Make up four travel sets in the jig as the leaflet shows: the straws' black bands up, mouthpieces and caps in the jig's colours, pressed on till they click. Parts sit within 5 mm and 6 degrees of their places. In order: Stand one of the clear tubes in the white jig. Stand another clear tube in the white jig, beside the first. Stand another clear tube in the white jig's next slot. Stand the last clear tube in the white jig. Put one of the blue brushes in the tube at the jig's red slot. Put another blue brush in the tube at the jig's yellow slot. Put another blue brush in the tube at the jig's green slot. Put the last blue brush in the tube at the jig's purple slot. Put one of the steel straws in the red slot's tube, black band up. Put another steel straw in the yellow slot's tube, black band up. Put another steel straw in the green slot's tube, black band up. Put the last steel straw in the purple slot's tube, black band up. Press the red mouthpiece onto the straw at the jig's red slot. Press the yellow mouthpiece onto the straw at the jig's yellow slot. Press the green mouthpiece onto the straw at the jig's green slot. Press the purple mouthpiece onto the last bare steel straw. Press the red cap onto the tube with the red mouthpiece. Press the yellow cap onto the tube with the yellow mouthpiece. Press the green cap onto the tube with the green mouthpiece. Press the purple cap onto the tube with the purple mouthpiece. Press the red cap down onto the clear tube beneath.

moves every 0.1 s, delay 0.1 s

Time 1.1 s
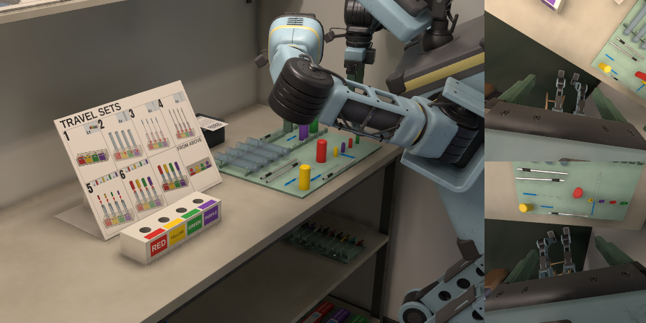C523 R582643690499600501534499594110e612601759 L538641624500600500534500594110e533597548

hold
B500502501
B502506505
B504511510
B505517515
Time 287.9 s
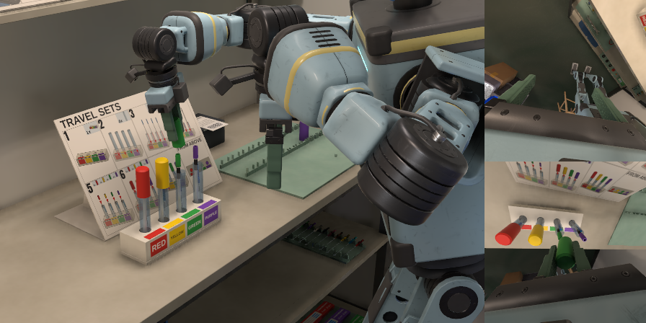C523 R469643608516598509528487595029e513594659 L519613493500600500506500600110e555584431

hold
hold
hold
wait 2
R500508500500500499500
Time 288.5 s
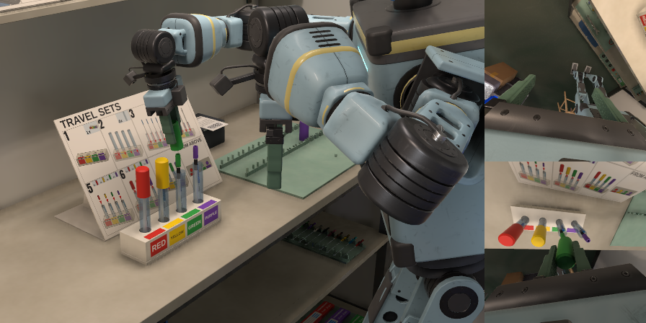C523 R468644608515598509528487595029e513594659 L519613494500600500506500600110e555584431

R501515499
R501520499
R501520499499499500500
R501520500
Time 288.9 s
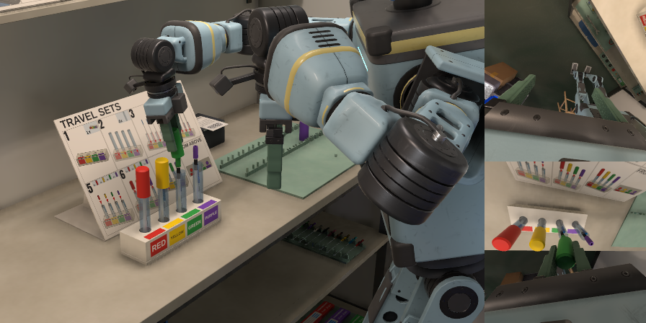C523 R469650607516598508528487595029e513598659 L519613494500600500506500600110e555584431

R501517500
R501512500
R500507500
R500504500
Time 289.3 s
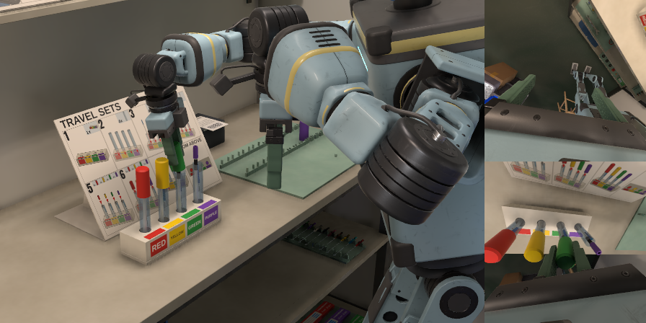C523 R469657607516598508527488595029e513601659 L519613494500600500506500600110e556584431

hold
R501501500
R502501501
R502500501500500501500
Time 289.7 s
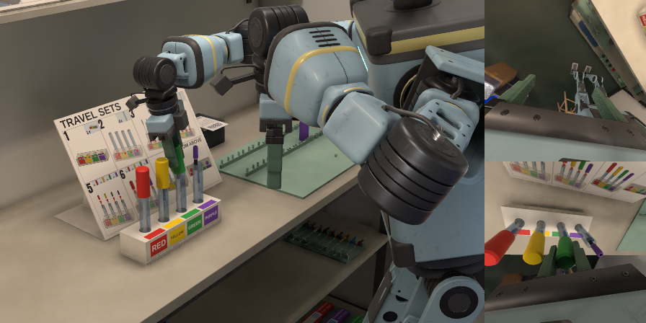C523 R469658608516598508527488595029e513602659 L519613494500600500506500600110e556584431

R502500501499500502500
R502500501498500504500
R502501501497500506500
R501501501496500506500
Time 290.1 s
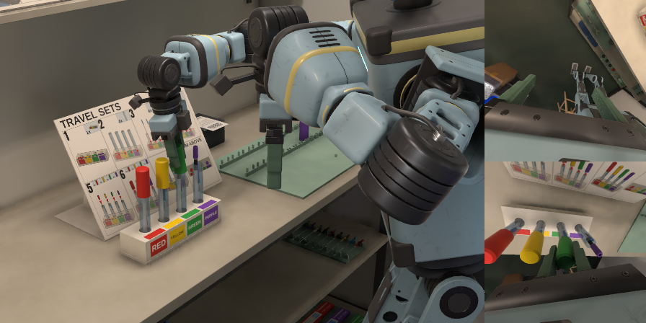C523 R470658608512599506527491596029e515602663 L519613494500600500506500600110e556584431

R501502501496501506500
R501501500497500506500e504498512
R500501500498500505500
R500501500498500503500
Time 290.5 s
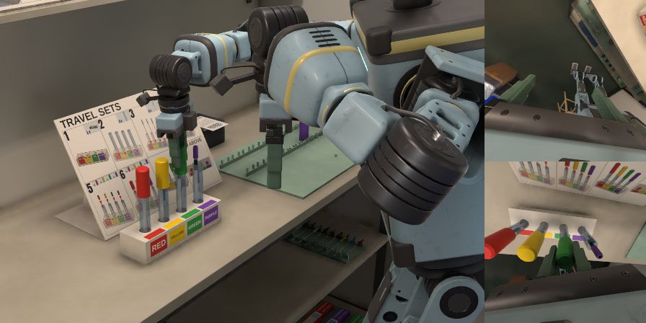C523 R471659608503600501528498596029e517602669 L519613494500600500506500600110e555584431

R500501500498500502500
hold
hold
hold
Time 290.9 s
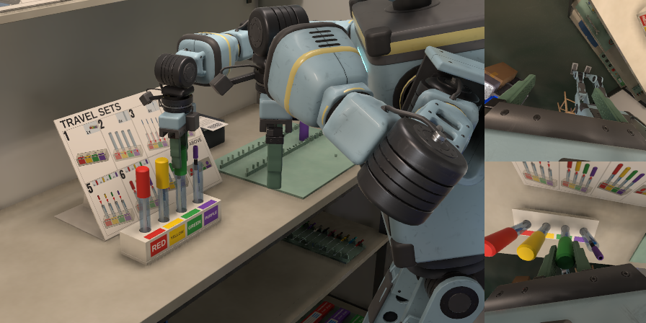C523 R471659608500600499528501596029e517602670 L520613494500600500506500600110e555584431

hold
R500504500
R500507500
R500510500
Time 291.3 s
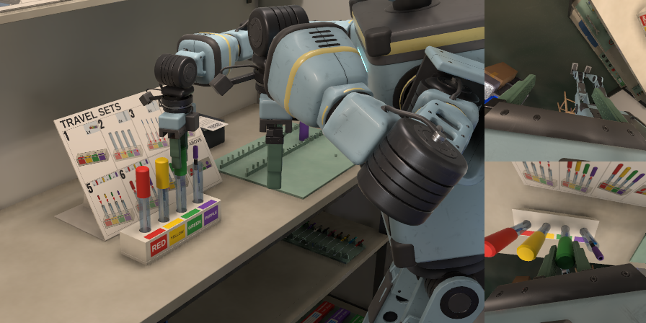C523 R471660608500600499528501596029e517603670 L520613494500600500506500600110e555584431

R500510500
R501511500
R501514500
R501514501
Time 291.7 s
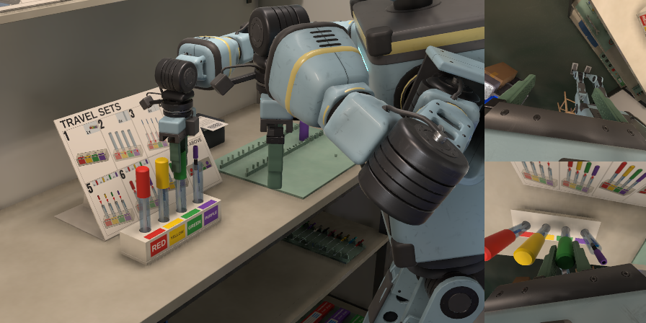C523 R470662608499600499528501596029e517604669 L520613494500600500506500600110e555584431

R501514501
hold
hold
hold
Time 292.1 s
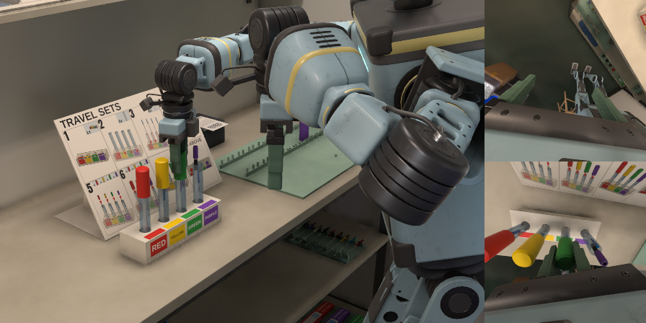C523 R470662608499600499528501596029e517604669 L520613494500600500506500600110e555584431

R501508501
R501504501
R501501500
R501498500
R501495500
